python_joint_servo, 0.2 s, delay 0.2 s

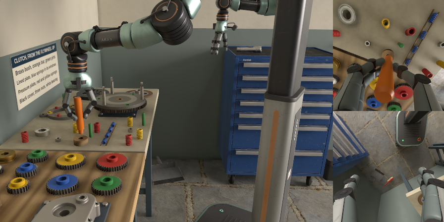R joints -23 51 133 46 -96 -58, 301 -338 227, 0 0 -100, 0 100 0, 126, tips 0 -75 146, 12 74 147, -12 74 147. L joints 4 41 74 40 -80 40, 422 530 103, 2 2 -100, -64 -77 -3, 14, tips 0 16 145, 12 -15 145, -12 -16 146. Torso joints 917. Base. Camera -346 1207 455, 50 -80 -32, -84 -54 1
right.servo_j([-0.398, 0.887, 2.315, 0.799, -1.678, -1.015])
right.gripper.move(0.126)
right.move_thumb(0.000, -0.075, 0.146)
right.move_index(0.012, 0.074, 0.147)
right.move_middle(-0.012, 0.074, 0.147)
left.servo_j([0.066, 0.713, 1.286, 0.701, -1.395, 0.692])
left.gripper.move(0.014)
left.move_thumb(0.000, 0.016, 0.145)
left.move_index(0.012, -0.015, 0.145)
left.move_middle(-0.012, -0.016, 0.146)
torso.move(0.917)
base.move(0.000, 0.000, 0.000)

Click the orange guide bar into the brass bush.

right.servo_j([-0.398, 0.888, 2.313, 0.800, -1.677, -1.015])
left.servo_j([0.075, 0.611, 1.520, 0.586, -1.578, 0.752])
left.gripper.move(0.000)
left.move_thumb(0.000, -0.001, 0.137)
left.move_index(0.012, -0.004, 0.141)
left.move_middle(-0.012, -0.001, 0.140)
